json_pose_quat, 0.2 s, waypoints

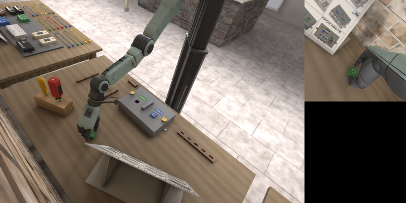R 486 651 28, 1 3 -100, 34 94 3, 29, tips 20 23 149, 19 90 150, 8 52 89, -14 49 79. Base. Camera 317 1163 835, -13 -69 -71, -99 2 17
{"arm": {"position": [0.486, 0.651, 0.028], "rotation": [0.003, 0.170, 0.985, 0.014], "gripper": 0.029, "thumb": [0.020, 0.023, 0.149], "index": [0.019, 0.090, 0.150], "middle": [0.008, 0.052, 0.089], "ring": [-0.014, 0.049, 0.079]}, "base": [0.000, 0.000, 0.000]}

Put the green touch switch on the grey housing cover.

{"arm": {"position": [0.485, 0.650, 0.026], "rotation": [0.003, 0.175, 0.985, 0.011], "gripper": 0.020, "thumb": [0.020, 0.030, 0.149], "index": [0.020, 0.084, 0.150], "ring": [-0.014, 0.049, 0.080]}, "base": [0.000, 0.000, -0.001]}
